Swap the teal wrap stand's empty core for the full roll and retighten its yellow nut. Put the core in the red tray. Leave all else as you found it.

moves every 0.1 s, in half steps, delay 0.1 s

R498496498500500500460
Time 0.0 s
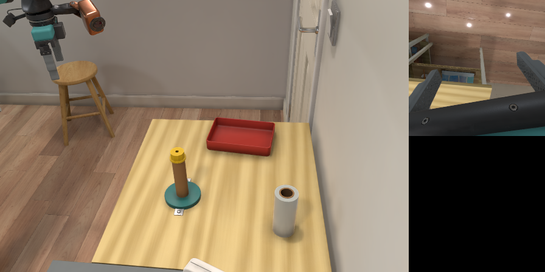C537 R391612488500600500480500598110

R511498488505504497460
R529498475510510492460
R556498452519516485479
R580498434524522480500
R597500422527524477500
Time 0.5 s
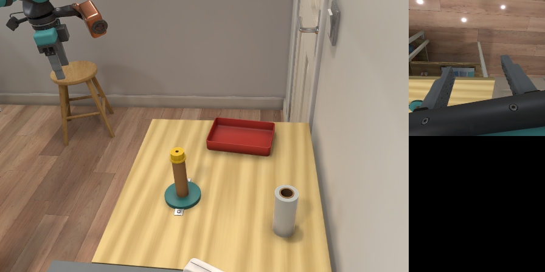C537 R398612483506600507486494599068

R604500417529526475500
R607500415528526473500
R607498413528528471500
R609496414526528471500
R609496412525528468500
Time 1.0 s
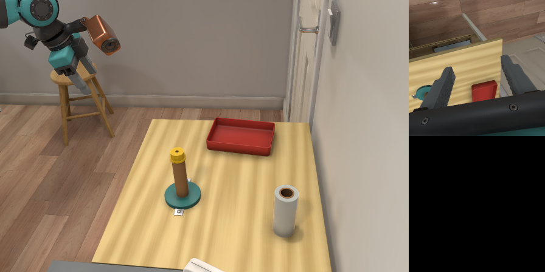C537 R422613465527593525503473596068

R606500409514526482500
R601502404500526502500
R597506403487528522500
R595506403482528531500
R593506402481528533500
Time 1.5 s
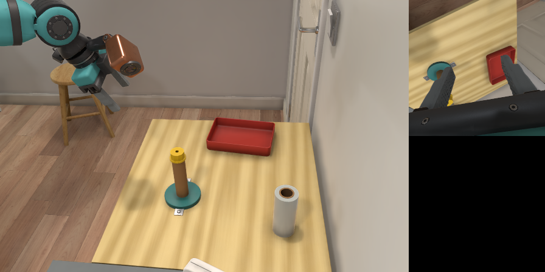C537 R445614445534591522522470593068

R591504402483526533500
R591504402483526535500
R591504404483526535500
R587514409485530534500
R580526418488536528500
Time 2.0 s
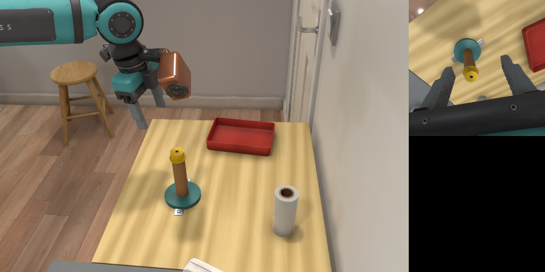C537 R466615424511599505546490588068

R557538438494534521500
R534546462496528511500
R514538482497518504500
hold
hold
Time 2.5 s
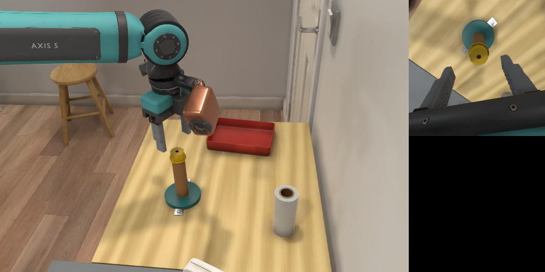C537 R476624414500600500564500576068

hold
hold
R498498500
hold
R496496499
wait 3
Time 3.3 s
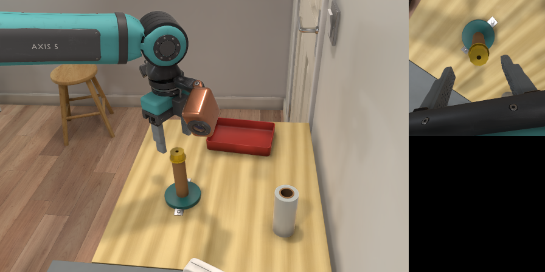C537 R476624414500600500565500576068

R498500500500502500481
R498508500500508500500
R500520500500518500500
R500534502500530500500
R500544502500536500500
R499540504500534498500
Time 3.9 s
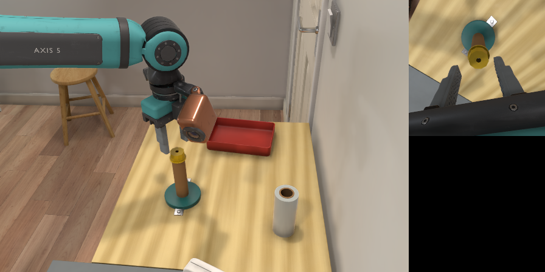C537 R476628414500600500572500570049

R500530502500526500500
R500516502
R498506500500506500500
hold
hold
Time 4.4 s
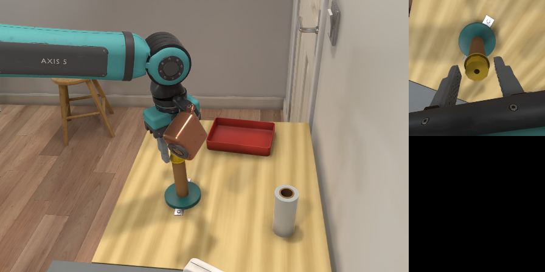C537 R476634415500600500583500556049

hold
R500496498500500500493
hold
hold
hold
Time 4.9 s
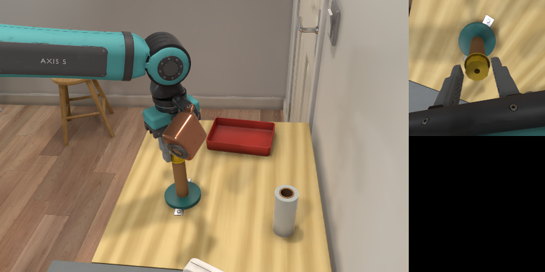C537 R476634414500600500583500555042

R498498500500500500476
hold
hold
hold
R498498500500498500500
R498498500500486500500
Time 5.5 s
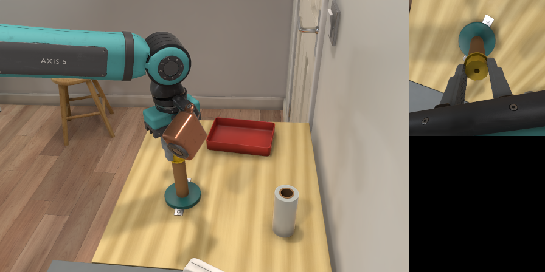C537 R476634414500600500583500555031

R498498500500472500500
R498498500500448500500
R498498500502426500500
R498498500502402500500
R498498500500388500500
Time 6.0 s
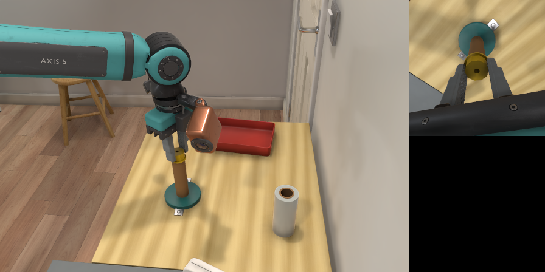C537 R476634414500600500558500581031

R498498500500380500500
R498498500500378500500
R498498500500376500500
R498498500500376500500
R498498498500376500500
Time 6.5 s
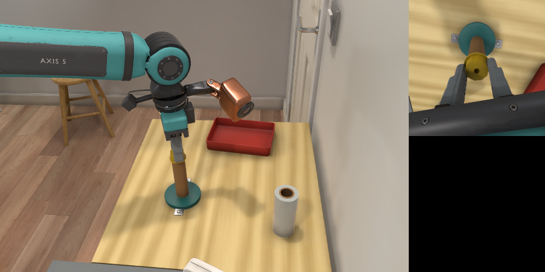C537 R476634414500600500469500595031

R498498498500376500500
R498498498500376500500
R498498498500378500500
R498498500500378500500
R498498500500376500500
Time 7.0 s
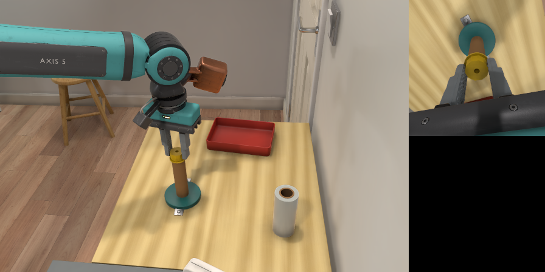C537 R476634415500600500404500528031

R498498498500376500500
R498498498500376500500
R498498498500376500500
R498498498500376500500
R498498498500376500500
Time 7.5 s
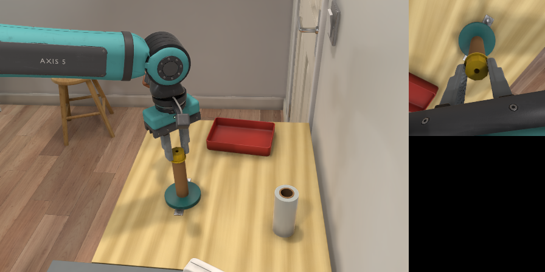C537 R476634415500600500423500437031

R498498498500378500500
R498498498500378500500
R498498498500384500500
R498498498500418500500
hold
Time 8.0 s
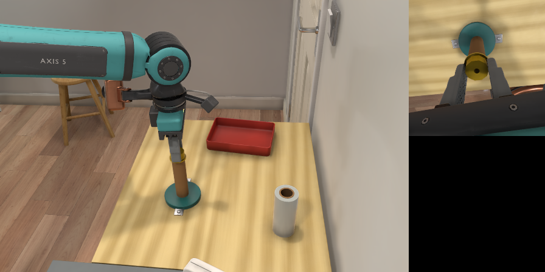C537 R476634414500600500505500400031

hold
hold
hold
R498498498500508500510
R498498498500520500509
R498498500500558500500
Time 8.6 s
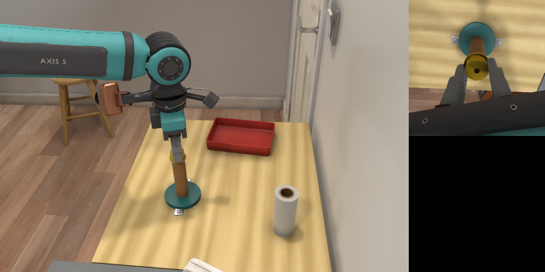C537 R476634414500600500514500401037

R498498500500596500500
R498498500500624500500
R500498500500632500500
R498498500500634500500
R498498500500634498500
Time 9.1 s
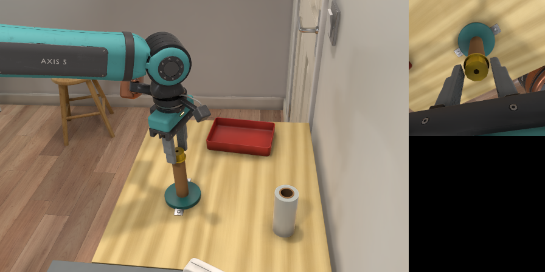C537 R476634414500600500446500416040

R498496498500634498500
R498496498500634498500
R498496498500634500500
R498498500500634500500
R498498500500632498500
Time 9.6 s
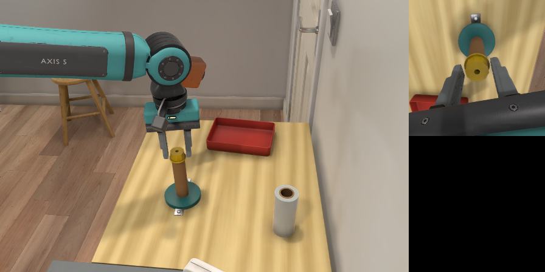C537 R476634414499600500400499505040

R498498500500632498500
R498496500500634498500
R498496500500634500500
R498498500498634500500
R498498498498632500500
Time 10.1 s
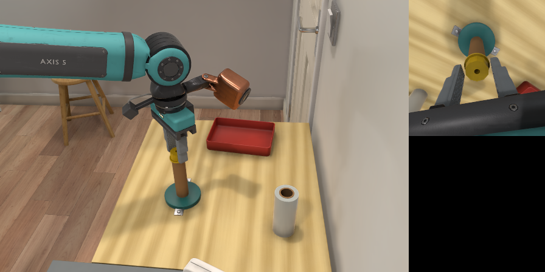C537 R476634414500600501454499589040

R498498498498632500500
R498496500500634500500
R498498500500634500500
R498498500500634500500
R500498500500634500500
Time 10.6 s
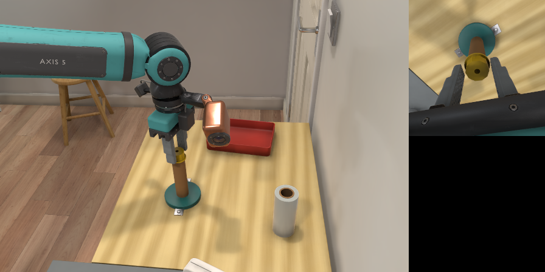C537 R476634414500600501554499584040

R500496500500634502500
R498498500500632502500
R498498498500632502500
R498498498500634502500
R498496498500628500500
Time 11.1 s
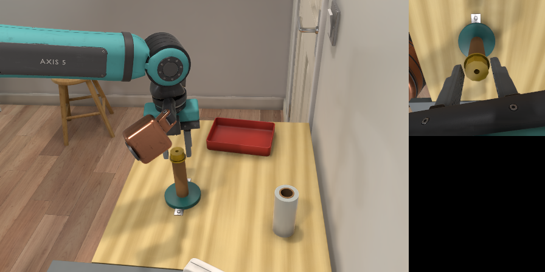C537 R476634414500600500600500496040

R498498500500598500500
R498498500500560500480
R498498500500518502500
R498498500500484502500
R498496500500440500500
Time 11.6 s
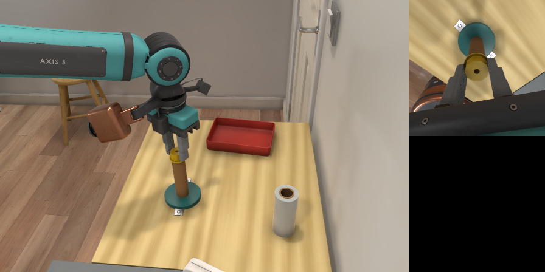C537 R476634414500600500576500435031

R498496500500404500500
R498496498500382500500
R498496498500376500500
R498496498500376500500
R498496500500376500500
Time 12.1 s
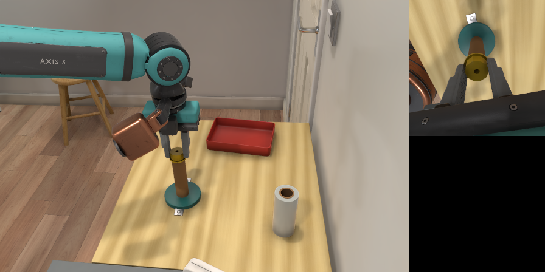C537 R476634414500600500600500498031

R498496500500374500500
R498496500500374500500
R498496500500374500500
R498496498500376500500
R498496498500376500500
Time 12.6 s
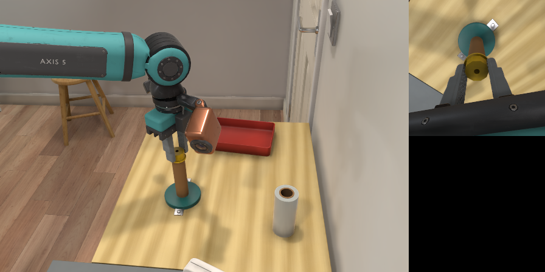C537 R476634414500600500557500582031

R498496498500374500500
R498496498500374500500
R498496498500374500500
R498496498500374500500
R498496498500374500500
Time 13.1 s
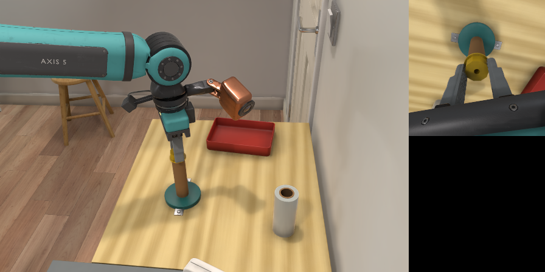C537 R476634414500600500464500593031

R498496498500376500500
R498496498500376500500
R498496498500376500500
R498496498500374500500
R498496498500374500500
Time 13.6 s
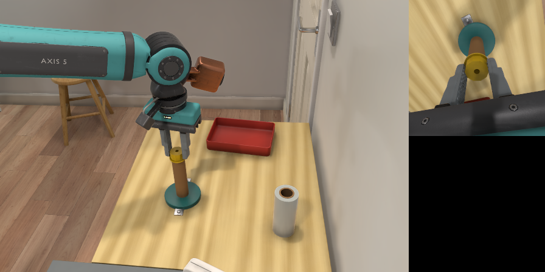C537 R476634415500600500402500522031

R498496498500374500500
R498496498500374500500
R498496498500374500500
R498496498500376500500
R498496498500376500500
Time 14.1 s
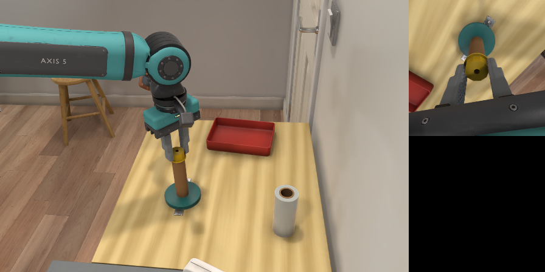C537 R476634414500600500428500431031

R498496498500374500500
R498496498500382500500
R498496498500418500500
R498496498500460500500
hold
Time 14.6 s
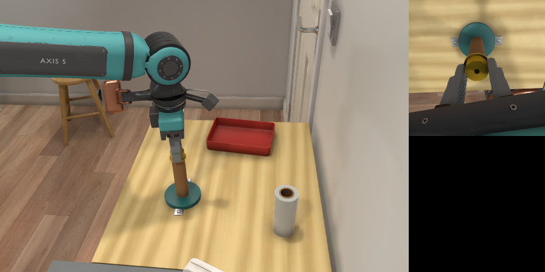C537 R476634414500600500510500400031

hold
hold
R498498498500506500510
R498498498500520500509
R500498500500558500500
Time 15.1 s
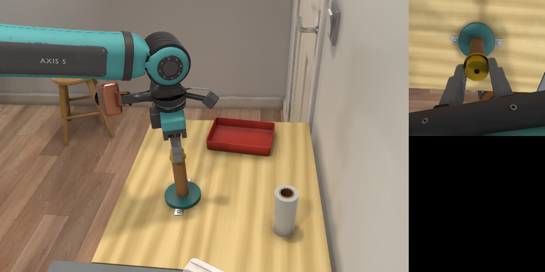C537 R476634414500600500514500401041

R500498500500598500500
R498496500500624500500
R498496500502632500500
R498496500502632498500
R498498498500634498500
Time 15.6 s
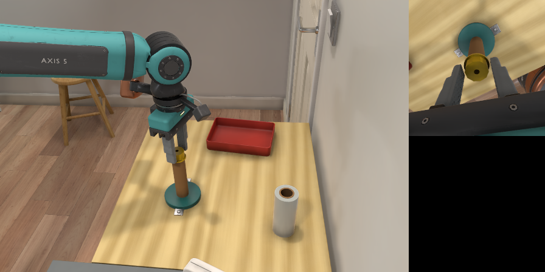C537 R476634414500600500446499416040

R498498498500634500500
R498498500500634500500
R498498500500632498500
R498496500500634498500
R498496500500634498500
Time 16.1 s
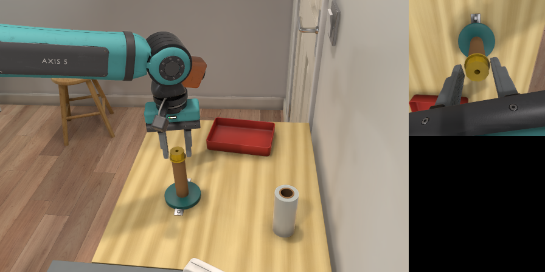C537 R476634414499600500400499505040

R498498498500634500500
R498498500500632500500
R498498500500632500500
R498496500498634500500
R498496498498634500500
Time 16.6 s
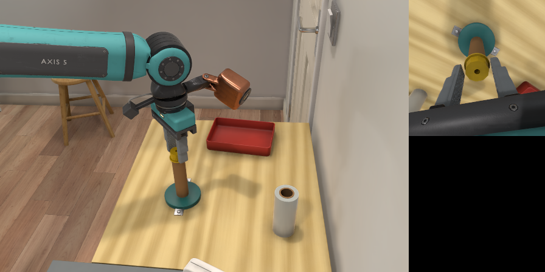C537 R476634414499600501454499589040

R498498498498634500500
R498498500498632500500
R498498500498634500500
R498496500500634500500
R498496500500634500500
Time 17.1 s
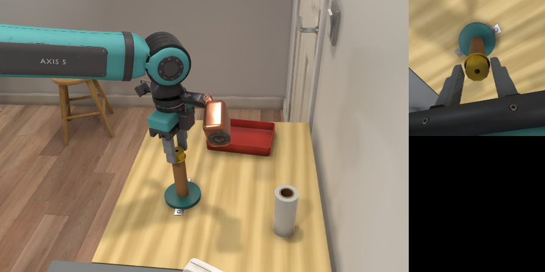C537 R476634414500600500554500584040

R498498500500632500500
R500498500500632502500
R500498498500634502500
R498498498500634502500
R498498498500628500500
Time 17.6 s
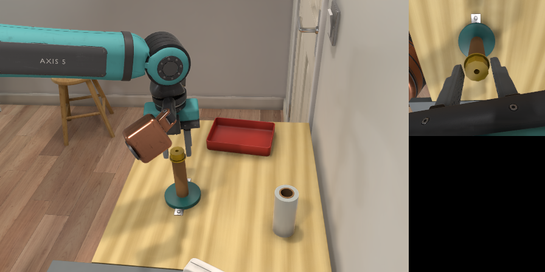C537 R476634414500600500600500496040

R498496500500598500500
R498496500500560500481
R498498500500518502500
R498498500500484500500
R498498498500440500500
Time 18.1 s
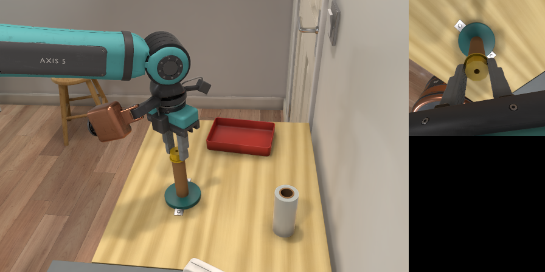C537 R476634414500600500576500435031

R498498498500404500500
R498498498500382500500
R498498498500376500500
R498498498500376500500
R498498500500374500500
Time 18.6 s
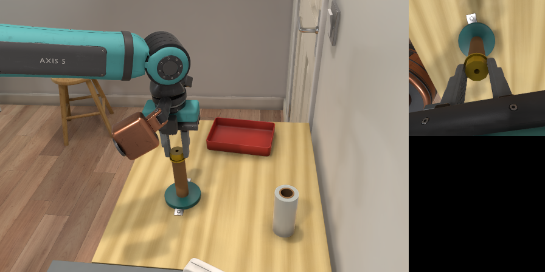C537 R476634414500600500600500498031

R498498500500374500500
R498498498500374500500
R498498498500376500500
R498498498500376500500
R498498498500374500500
